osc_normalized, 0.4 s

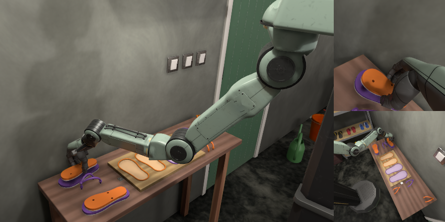R 768 190 852, 2 -5 -100, 100 -4 3, 49, tips 20 21 149, 30 90 150, 8 88 150, -13 50 68. Camera -122 769 1616, 54 -73 -43, -79 -62 5

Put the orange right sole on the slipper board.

[-0.003, -0.003, 0.146, 0.000, 0.000, 0.000, 0.40, 0.000, 0.000, 0.000, 0.000, 0.000, 0.000, 0.000, 0.000, 0.000, 0.000, 0.000, 0.000]
